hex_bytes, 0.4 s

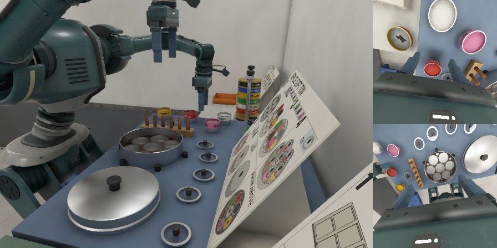R -57 68 702, 0 100 0, -26 0 -97, 110. L 70 290 967, 1 100 0, -27 0 -96, 72. Base. Camera 365, 0 36 93, 100 0 0

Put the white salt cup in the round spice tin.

80080080080080080000084B7FE7FA800800800587800800800
